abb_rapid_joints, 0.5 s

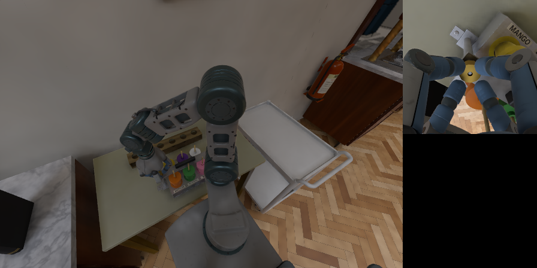R joints 24 -79 -2 133 3 52 151, 367 132 141, 0 -6 -100, -14 -99 6, 23, tips 0 -21 157, 21 0 157, 0 21 157, -20 0 157. Torso joints 586. Base. Camera 8 125 755, 57 -32 -76, -49 -87 0
MoveAbsJ [24.2,-79.2,-2.2,132.9,3.1,52.0,150.7], vmax, fine, tool0;
g_MoveTo 23.3;
Set_thumb [0.0,-20.9,156.6];
Set_index [21.5,0.0,156.6];
Set_middle [0.0,21.4,156.8];
Set_ring [-20.5,0.0,156.7];
Set_torso [586.3];
Set_base [0.0,0.0,0.0];

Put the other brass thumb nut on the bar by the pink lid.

MoveAbsJ [24.0,-78.6,-3.8,130.8,3.7,55.7,147.9], vmax, fine, tool0;
g_MoveTo 34.5;
Set_thumb [0.0,-26.9,156.8];
Set_index [27.2,0.0,157.3];
Set_middle [0.0,26.5,157.3];
Set_ring [-27.1,0.0,157.0];
